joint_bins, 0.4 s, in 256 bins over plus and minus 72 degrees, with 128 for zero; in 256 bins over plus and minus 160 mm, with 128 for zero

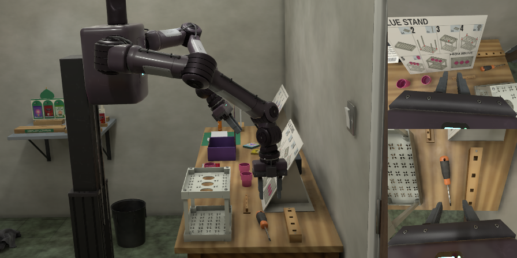R joints 83 18 -127 58 -52 13 -139, 573 -189 140, 0 0 -100, 99 11 0, 49. L joints 98 54 -125 127 -38 -44 -43, 469 158 286, 60 -10 -80, -16 -99 0, 21. Torso joints 933. Base. Camera 490 -1882 787, -9 97 -23, 100 8 -5

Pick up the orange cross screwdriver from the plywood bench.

130 133 129 135 129 125 129 113 128 126 129 131 124 125 133 49 128 153 153 128
